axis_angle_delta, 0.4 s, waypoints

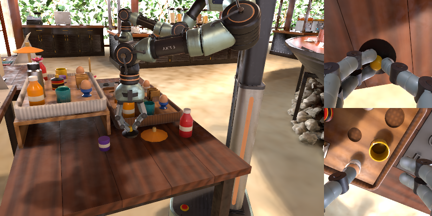R 553 -217 1005, 0 0 -100, 86 -50 0, 55, tips 0 -37 146, 12 35 147, -12 35 146. L 345 477 909, 0 0 -100, -96 -26 0, 5, tips 0 12 145, 12 -10 147, -12 -10 147. Base. Camera 154 1171 1259, 12 -92 -37, -99 -14 3

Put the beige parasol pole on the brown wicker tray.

right position: 0.0 0.0 0.0; gripper: 5.6; thumb: 0.0 0.0 0.0; index: 0.0 0.0 0.0; middle: 0.0 0.0 0.0
left position: 0.0 0.0 0.0; gripper: 0.0; thumb: 0.0 -0.6 -0.2; index: 0.0 0.4 -0.1; middle: 0.0 0.4 -0.1
base: 0.7 -3.5 2.0
